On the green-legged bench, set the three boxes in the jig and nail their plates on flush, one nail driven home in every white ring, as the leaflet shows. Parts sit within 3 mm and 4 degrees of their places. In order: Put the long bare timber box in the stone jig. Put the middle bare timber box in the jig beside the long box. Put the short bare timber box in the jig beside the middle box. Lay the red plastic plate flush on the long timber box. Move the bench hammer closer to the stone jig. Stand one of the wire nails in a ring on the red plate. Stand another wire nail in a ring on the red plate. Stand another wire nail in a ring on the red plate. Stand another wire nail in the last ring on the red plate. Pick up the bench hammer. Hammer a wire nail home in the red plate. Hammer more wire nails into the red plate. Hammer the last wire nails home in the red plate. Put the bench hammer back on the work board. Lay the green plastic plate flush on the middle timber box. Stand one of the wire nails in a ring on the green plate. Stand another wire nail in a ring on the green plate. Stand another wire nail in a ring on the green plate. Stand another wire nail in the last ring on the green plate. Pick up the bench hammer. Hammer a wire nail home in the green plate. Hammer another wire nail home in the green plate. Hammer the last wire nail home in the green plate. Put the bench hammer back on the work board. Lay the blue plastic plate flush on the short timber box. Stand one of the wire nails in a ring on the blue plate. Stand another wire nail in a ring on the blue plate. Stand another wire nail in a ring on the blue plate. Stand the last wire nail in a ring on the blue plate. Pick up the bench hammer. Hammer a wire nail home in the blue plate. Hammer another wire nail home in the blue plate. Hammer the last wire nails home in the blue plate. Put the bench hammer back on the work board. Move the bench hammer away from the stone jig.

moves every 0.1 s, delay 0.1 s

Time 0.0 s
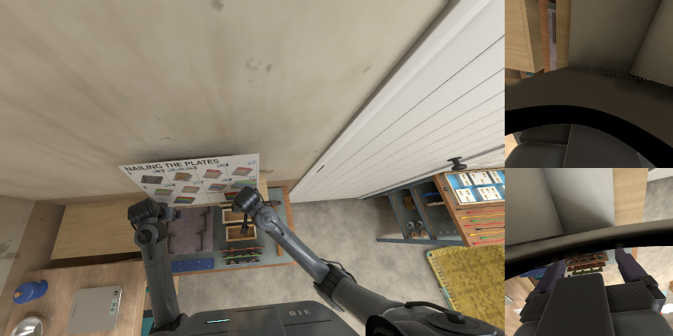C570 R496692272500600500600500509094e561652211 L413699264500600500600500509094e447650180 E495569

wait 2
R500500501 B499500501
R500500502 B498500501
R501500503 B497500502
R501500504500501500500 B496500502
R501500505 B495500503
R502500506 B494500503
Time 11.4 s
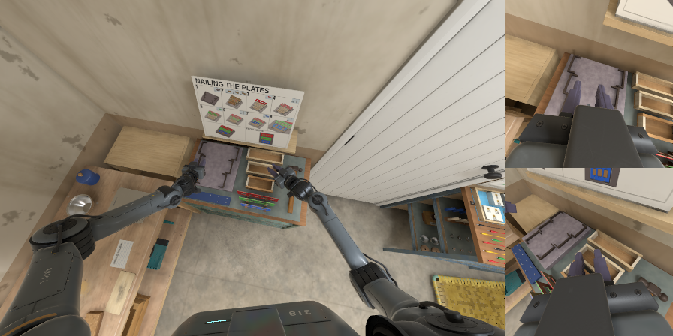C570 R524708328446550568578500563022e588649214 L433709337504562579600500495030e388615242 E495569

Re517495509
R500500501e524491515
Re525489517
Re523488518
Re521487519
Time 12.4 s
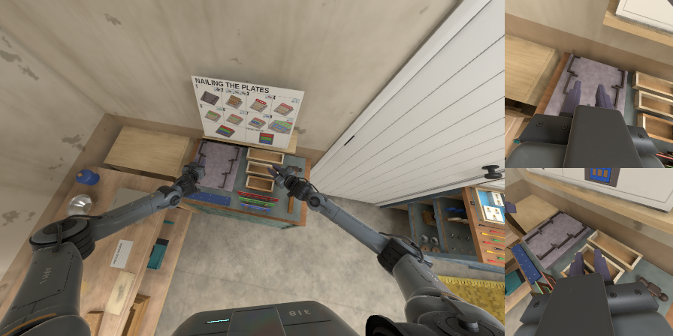C570 R524708328446550568578500563022e608636233 L433709337504562579600500495030e388615242 E495569

Re509485522
R500500500e507485522
Re505485521
Re503485521
Re502485522
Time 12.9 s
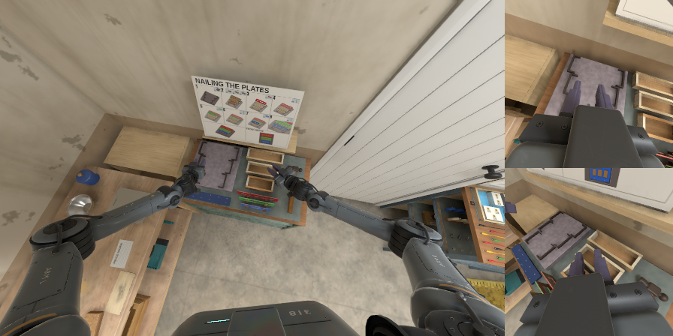C570 R524708328446550568578500563022e611630243 L433709337504562579600500495030e388615242 E495569

Re501486521
Re499486521
Re497485521
Re495485521
Re495487519
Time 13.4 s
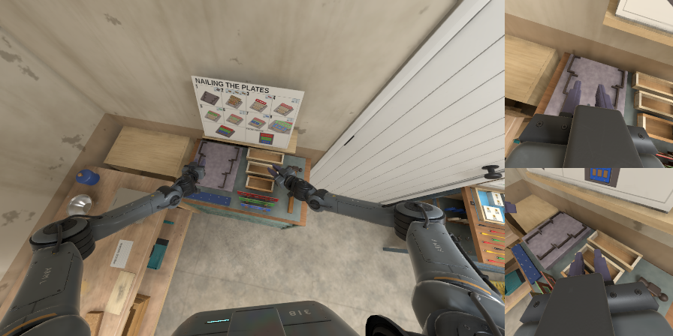C570 R524708328446550568578500563022e611622255 L433709337504562579600500495030e388615242 E495569

R500500500
hold
hold
hold
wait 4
R500499500e503501502 Le497500502
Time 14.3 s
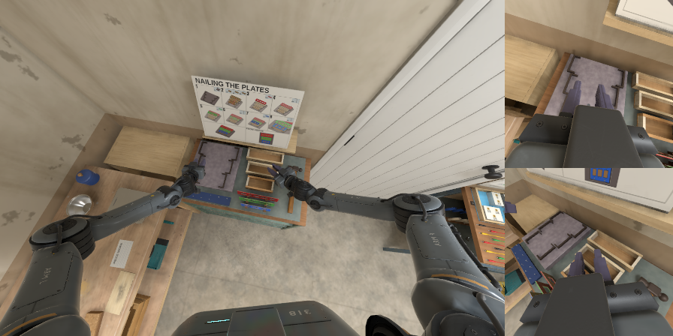C570 R524708328446550568578500563022e609618259 L433709337504562579600500495030e388615242 E495569

Re505502502
Re505503501 Le495503499
Re505503501 L500499500e495503499
Re505504501 Le494504499
Re506504500 L500499500e494505498
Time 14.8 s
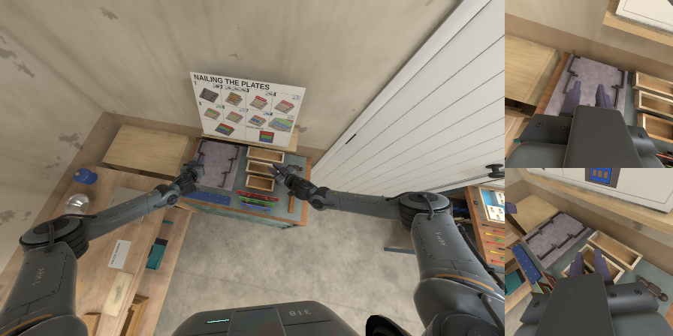C570 R524703328446550568578500563022e612615260 L433704337504562579600500495030e385612242 E495569

Re506505500 Le494505498
Re507506500 Le493506498
Re507506500 Le493507498
Re508506500 Le493507498
Re508507500 Le492508498
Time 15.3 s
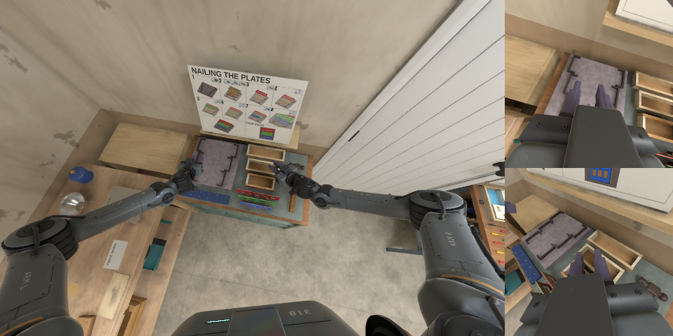C570 R524695328446550568578500563022e616611260 L433696337504562579600500495030e382608241 E495569

Re508508500 Le492509498
Re508508500 Le492509497
Re508508499 Le492509497
Re508509499 Le493510497
Re508509499 Le493510497
